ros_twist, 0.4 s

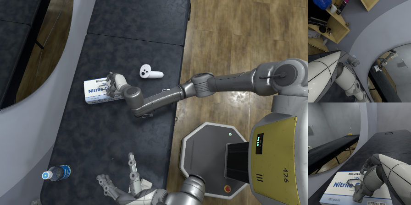R 765 -265 795, 70 12 -71, 17 -98 0, 24, tips 15 23 122, 17 79 124, 7 47 80, -11 44 71. L 577 98 1110, 65 -74 -19, -67 -66 34, 104, tips 9 10 133, 25 -112 135, 7 -113 135, -11 -113 131. Camera 464 40 1724, 5 -26 -96, -99 -15 -1

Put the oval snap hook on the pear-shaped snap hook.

right_twist: {linear: {x: -0.178, y: -0.023, z: 0.033}, angular: {x: 0.04, y: -0.22, z: -0.06}}
right_gripper: {position: 0.024}
right_thumb: {thumb_x: 0.000, thumb_y: 0.000, thumb_z: 0.000}
right_index: {index_x: 0.000, index_y: 0.000, index_z: 0.000}
right_middle: {middle_x: 0.000, middle_y: 0.000, middle_z: 0.000}
right_ring: {ring_x: 0.000, ring_y: 0.000, ring_z: 0.000}
left_twist: {linear: {x: 0.000, y: 0.000, z: 0.000}, angular: {x: 0.00, y: 0.00, z: 0.00}}
left_gripper: {position: 0.104}
left_thumb: {thumb_x: 0.000, thumb_y: 0.000, thumb_z: 0.000}
left_index: {index_x: 0.000, index_y: 0.000, index_z: 0.000}
left_middle: {middle_x: 0.000, middle_y: 0.000, middle_z: 0.000}
left_ring: {ring_x: 0.000, ring_y: 0.000, ring_z: 0.000}
